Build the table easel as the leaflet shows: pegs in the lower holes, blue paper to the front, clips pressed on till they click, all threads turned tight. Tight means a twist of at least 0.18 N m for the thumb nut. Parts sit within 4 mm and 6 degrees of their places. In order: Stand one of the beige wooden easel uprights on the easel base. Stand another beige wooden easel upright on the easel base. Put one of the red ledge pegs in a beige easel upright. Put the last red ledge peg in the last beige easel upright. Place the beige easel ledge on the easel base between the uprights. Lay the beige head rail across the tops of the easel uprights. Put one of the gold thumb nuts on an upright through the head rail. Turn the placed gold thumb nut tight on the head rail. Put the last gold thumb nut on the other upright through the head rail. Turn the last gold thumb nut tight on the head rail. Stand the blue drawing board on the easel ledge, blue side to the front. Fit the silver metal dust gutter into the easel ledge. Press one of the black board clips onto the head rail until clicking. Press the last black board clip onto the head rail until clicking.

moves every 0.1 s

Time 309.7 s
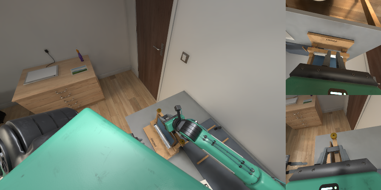C550 R533649328466567566588498547038e622625233 L500682299559575530453502588018e379627259 E532550

R500507499
R502508500501500500500
R504509501
R505509501
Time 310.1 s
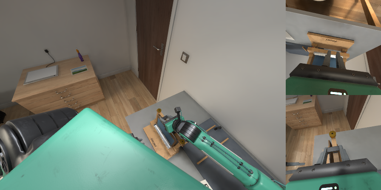C550 R534653328466566567588498547038e622626231 L500682299559575530453502588018e379627259 E532550

R504508500
R502509500
R500510500
R500510499
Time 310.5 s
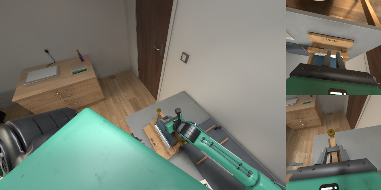C550 R535655329465565567588498547039e622626230 L500682299559575530453502588018e379627260 E532550

R500513499
hold
hold
R500510500
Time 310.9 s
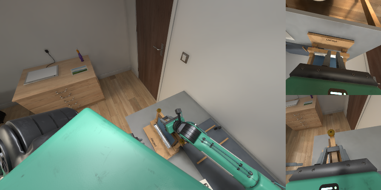C550 R535655329464564568588498547038e623626230 L500682299559575530453502588018e380627260 E532550

R500506500
R500502500e498501503
R500498500e498501502
hold
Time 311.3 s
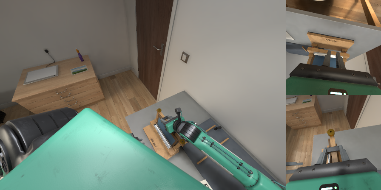C550 R535655329466566567588498547039e622626230 L500682299559575530453502588018e379627259 E532550

R499497499
hold
hold
R500497499
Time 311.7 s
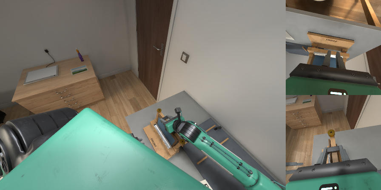C550 R535655329466566567588498547039e622626230 L500682299559575530453502588018e379627259 E532550

R500495500
R500490500
R500487499
R500485498
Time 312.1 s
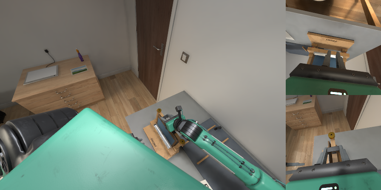C550 R535650329466566567588498547039e623625231 L500682299559575530453502588018e379627259 E532550

R499486498
R500489499
R500492500
R500495499
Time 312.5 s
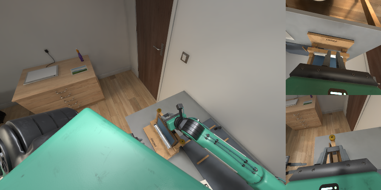C550 R535647329466566567588498547039e624623233 L500682299559575530453502588018e379627259 E532550

hold
hold
R500500499
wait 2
R498502498
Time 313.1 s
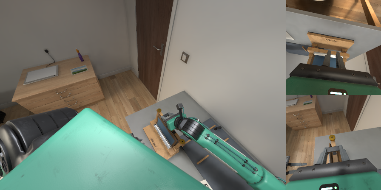C550 R535646329466566567588498547039e624623233 L500682299559575530453502588018e379627259 E532550

R497504497500500501500
R497505497
R498505497500499501500
R498506497
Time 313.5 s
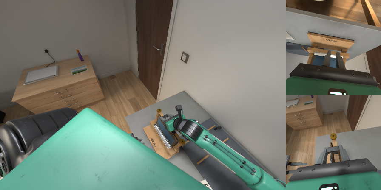C550 R534649328464566566588500548039e623624232 L500682299559575530453502588018e379627259 E532550

R500507498
R502508500
R504509501
R504510500e498505494
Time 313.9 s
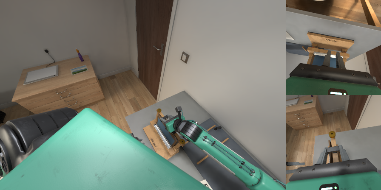C550 R535653329464566566588499548038e623624231 L500682299559575530453502588018e379627259 E532550

R502510500e497506494
R500510499e497504496
R500510499e498503497
R500509498e498503497
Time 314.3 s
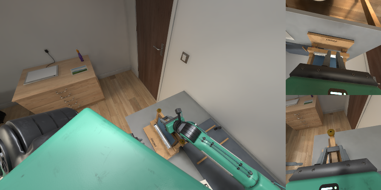C550 R535656329464565567588499548038e622626229 L500682299559575530453502588018e379627259 E532550

R500512498e498503498
Re499502499
hold
hold
R501508498
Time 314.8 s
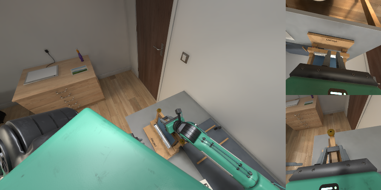C550 R535656330464564567588499548038e622627229 L500682299559575530453502588018e380627260 E532550

R501505498
R500502498
R500499498499501500500
R500498498
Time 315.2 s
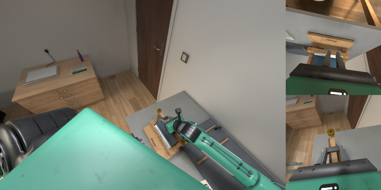C550 R535656329464566566588499548038e622626229 L500682299559575530453502588018e379627259 E532550

hold
hold
R500498498500500500525
hold
hold
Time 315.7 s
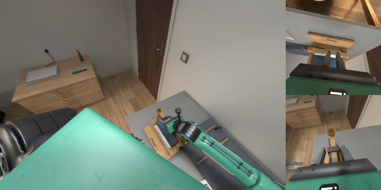C550 R535656329464566566588499548063e623626229 L500682299559575530453502588018e379627259 E532550

hold
R500498498
R501496496
R503493492
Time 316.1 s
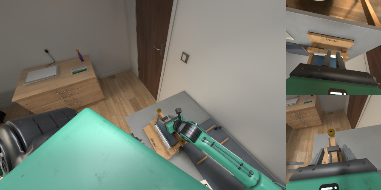C550 R535655328464566566588499548063e623626229 L500682299559575530453502588018e379627259 E532550

R506489488
R509485484500502502500
R512483483499504503500
R516484483497506505500
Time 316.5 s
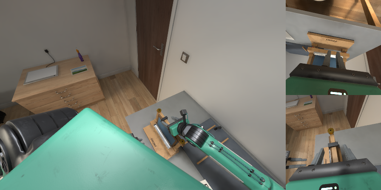C550 R539650322465566567589502545063e627623224 L500682299559575530453502588018e379627259 E532550

R520486486496509508500
R523490489495511511500
R525492491494513512500e508497477
R527494494493513511500e507497478
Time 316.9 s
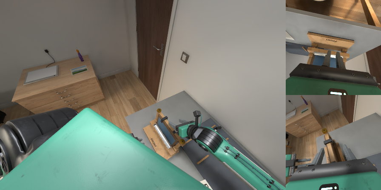C550 R549645318466566567594518530063e631621215 L500682299559575530453502588018e379627259 E532550

R528496495493513511500
R528497497494514512500
R528498497494514512500
R529498497494513512500
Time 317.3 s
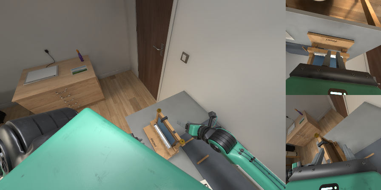C550 R561644316467567567593537508063e634619206 L500682299559575530453502588018e379627259 E532550

R529499498495513512500
R529500499494514511500
R529501499494514511500
R528500500495514512500
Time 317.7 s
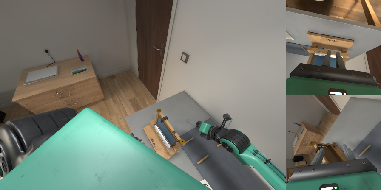C550 R574644316469567567584553486063e637616199 L500682299559575530453502588018e379627259 E532550

R528501499495514512500
R528502499494513512500
R528503500494513511500e501498489
R529503500495514511500
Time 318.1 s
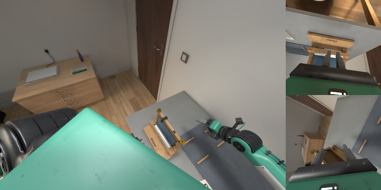C550 R586645316471567568568564466063e638614194 L500682299559575530453502588018e379627259 E532550

R528504500495514512500
R528504500495514512500
R528504501495514512500
R528505501495513511500
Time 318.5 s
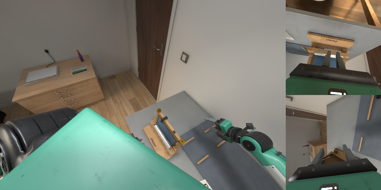C550 R597647317472568568550571450063e638613190 L500682299559575530453502588018e379627259 E532550

R527506500495513511500
R527506501495514512500
R527507501495514512500
R527507502495514512500
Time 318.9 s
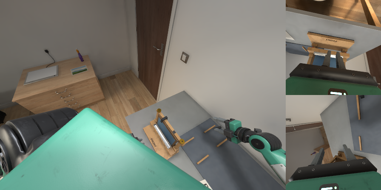C550 R611651317474568568521573435063e638612188 L500682299559575530453502588018e379627259 E532550

R527508502495514512500
R526508502495514512500
R526509502496514511500
R525510502496514511500
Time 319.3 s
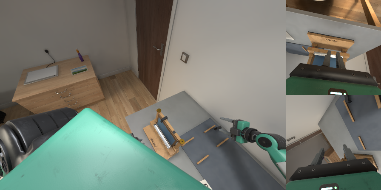C550 R623655319476569569494569428063e638613188 L500682299559575530453502588018e379627259 E532550

R525511502496514512500
R524512502495514512500
R524514502495514512500
R524514503496514512500
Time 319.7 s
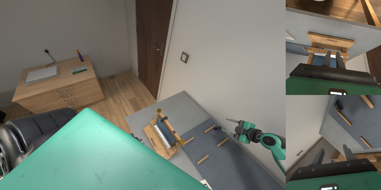C550 R634661320478569569467561428063e637615191 L500682299559575530453502588018e379627259 E532550

R523515503496514512500
R521516503496514511500
R520517503496514511500
R520519503496514512500
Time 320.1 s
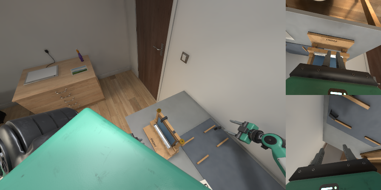C550 R644668321480570569442548434063e635618194 L500682299559575530453502588018e379627259 E532550

R518520504497514512500
R516521504497514511500
R514522504496514511500
R514523503496514512500
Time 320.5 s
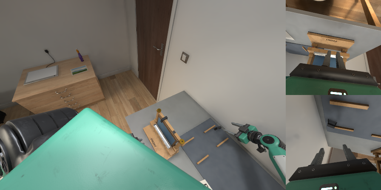C550 R652678323481570569422532446063e632622200 L500682299559575530453502588018e379627259 E532550

R511524503497514512500
R509525504497514512500
R506526504496514512500
R504525504496513511500
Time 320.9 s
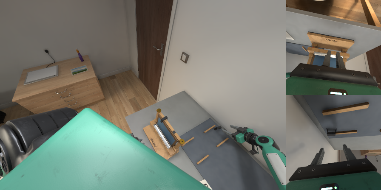C550 R656689325483570569408513463063e628626206 L500682299559575530453502588018e379627259 E532550

R502523503497512509500
R501517502498509507500
R501511500499506505500
R500505500500504503500
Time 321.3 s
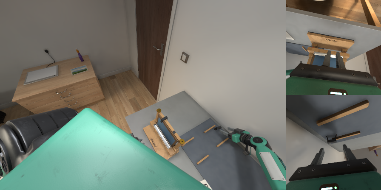C550 R657698326484571569403501476063e625629211 L500682299559575530453502588018e379627259 E532550

hold
hold
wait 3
R499498500
hold
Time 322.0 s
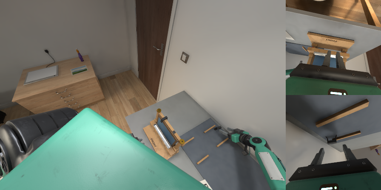C550 R657698326484570569403500477063e624629211 L500682299559575530453502588018e379627259 E532550

hold
hold
R499502501
R499505503
R499510507
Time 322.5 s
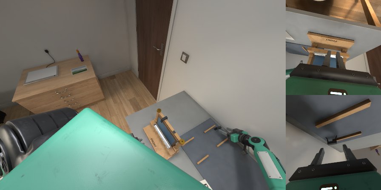C550 R657700327484570569403500477063e624629213 L500682299559575530453502588018e379627259 E532550

R499513510
R499515511499500500500
R499515511
R498512511
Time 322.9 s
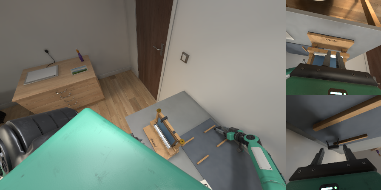C550 R657707332484571569403500477063e621630222 L500682299559575530453502588018e379627259 E532550

R498510509
R498506506
R498503503
hold
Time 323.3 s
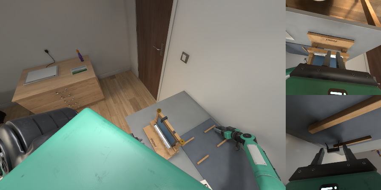C550 R656710335484571569403500477063e618630228 L500682299559575530453502588018e379627259 E532550

R500499500
hold
hold
R499499499500500500460
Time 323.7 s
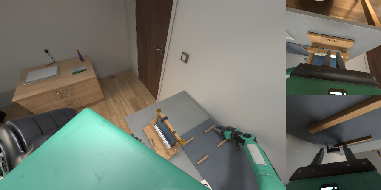C550 R656710335484571569403500477063e618630228 L500682299559575530453502588018e379627259 E532550

R499499499500500500460
R499499499500500500460
R500498499500500499461
hold
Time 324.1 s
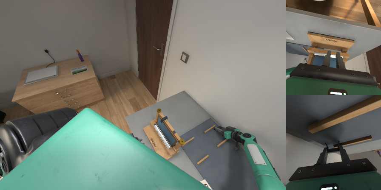C550 R656710335485571569403501477039e618630228 L500682299559575530453502588018e379627259 E532550

R499496499
R499492499
R498484500
R494476500500499501500
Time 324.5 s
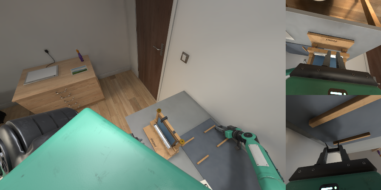C550 R656705335485571569403501477039e620630225 L500682299559575530453502588018e379627259 E532550

R488467501500498501500
R484460502500497501500e516492480
R479454503500496502500
R475452503499495502500
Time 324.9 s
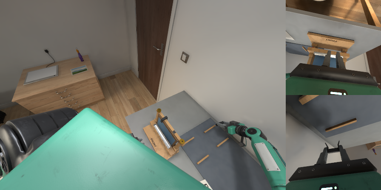C550 R648687336480571567404499473039e626627217 L500682299559575530453502588018e379627259 E532550

R471451503499494502500
R469452503499494502500
R468454502499494502500
R466454501499494502500
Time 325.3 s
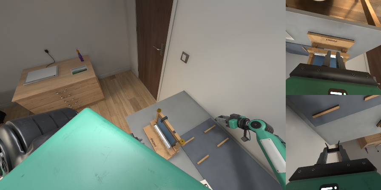C550 R635667338473572564406496465039e631622212 L500682299559575530453502588018e379627259 E532550

R465455500499494501500
R464456500499494501500
R463458499499494502500
R462459498499494502500
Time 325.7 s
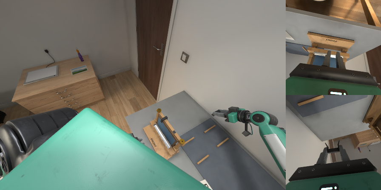C550 R620649338466572560410494457039e634618212 L500682299559575530453502588018e379627259 E532550

R460460498499493501500
R459461496499493501500e506490510
R458462495499494501500
R458463493499494500500
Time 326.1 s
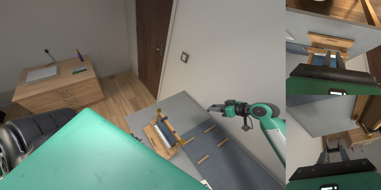C550 R602632336460573556414492450039e636614216 L500682299559575530453502588018e379627259 E532550

R456465492499494500500
R455467491499495500500
R454469489499495500500
R453471487500495499500
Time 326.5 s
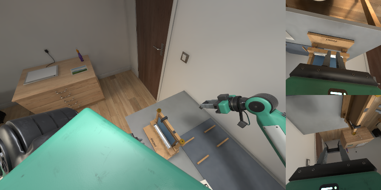C550 R583618332457574552418492443039e636612222 L500682299559575530453502588018e379627259 E532550

R453476484500496499500
R452481481501498499500
R453490477501499498500
R454500475502500498500
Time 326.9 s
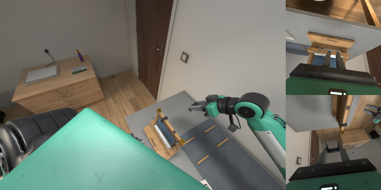C550 R565612325457574552419495441039e634613228 L500682299559575530453502588018e379627259 E532550

R460512473503502498500
R466523473503504498500
R473533474503505499500
R479540477503505500500
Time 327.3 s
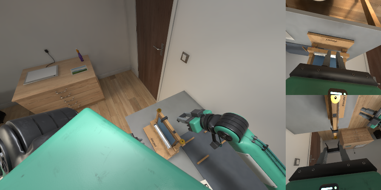C550 R550621314462573557416499445039e629622223 L500682299559575530453502588018e379627259 E532550

R487546481503505500500
R492547484502505500500
R495542488501504500500
R498534492501502500500
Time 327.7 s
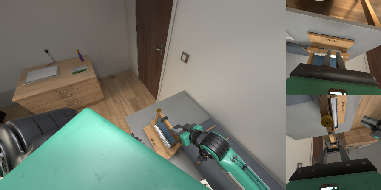C550 R546640308466571562413500452039e623631208 L500682299559575530453502588018e379627259 E532550

R499522495501501500500
R500512498
R500505499
hold
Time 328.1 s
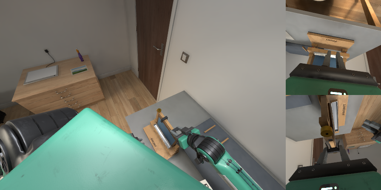C550 R546647307467570563412501452039e622633204 L500682299559575530453502588018e379627259 E532550

hold
hold
R501501500499500500500
R501503500498500499500
R501504500
